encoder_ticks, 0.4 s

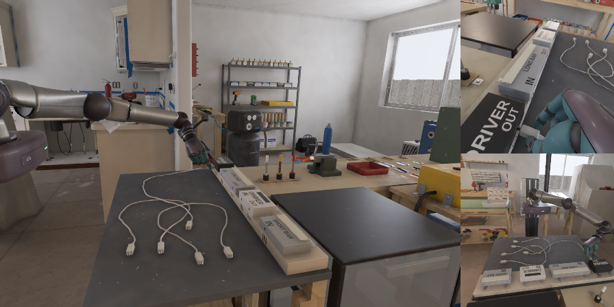R joints -54 97 -79 29 -142 -79 -43, 681 311 51, 47 -2 -88, -4 -100 0, 1, tips 16 36 124, 16 60 125, 7 45 63, -10 43 56, -22 42 51. Torso joints 786. Base. Camera 449 -810 394, 27 93 -25, 96 -27 3
1432,3154,1149,2378,428,1152,1555,1,16,36,124,16,60,125,7,45,63,-10,43,56,-22,42,51,786,0,0,2048

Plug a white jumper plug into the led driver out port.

1465,3159,1144,2321,425,1133,1569,0,18,48,120,19,46,120,7,44,63,-10,43,56,-21,42,51,786,0,0,2048
